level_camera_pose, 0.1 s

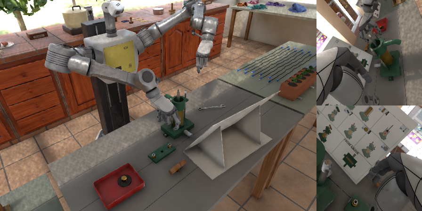R 27 623 760, 1 100 3, 78 1 -62, 72, tips 11 7 134, 25 95 136, 7 95 135, -11 44 71. L 211 500 1065, 0 100 -1, 34 1 94, 17, tips 15 -27 134, 16 -74 135, 7 -47 80, -11 -44 71. Base. Camera 765, -2 57 82, 100 3 0
R507656440501600503578501438072t500500500i500500500m500500500r500500500 L553625516500600499534501594017t500500500i500500500m500500500r500500500 B500500500

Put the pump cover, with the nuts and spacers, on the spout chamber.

R503667433501600502572501430072r500500499 L553625516500600500534501594017m500501500r500500499
